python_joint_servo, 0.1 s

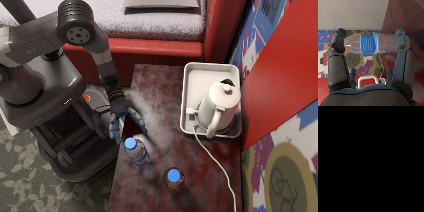R joints -66 71 114 82 -86 -131, 354 195 115, 96 -28 -8, 14 69 -71, 126, tips 0 -72 123, 72 0 123, 0 72 123, -72 0 123. Torso joints 39. Camera 608 172 810, -35 21 -91, 62 78 -6
arm.servo_j([-1.148, 1.242, 1.982, 1.427, -1.502, -2.282])
arm.gripper.move(0.126)
arm.move_thumb(0.000, -0.072, 0.123)
arm.move_index(0.072, 0.000, 0.123)
arm.move_middle(0.000, 0.072, 0.123)
arm.move_ring(-0.072, 0.000, 0.123)
torso.move(0.039)

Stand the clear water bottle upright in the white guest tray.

arm.servo_j([-1.027, 1.258, 1.943, 1.308, -1.506, -2.308])
arm.gripper.move(0.120)
arm.move_thumb(0.000, -0.068, 0.123)
arm.move_index(0.068, 0.000, 0.123)
arm.move_middle(0.000, 0.068, 0.123)
arm.move_ring(-0.068, 0.000, 0.123)
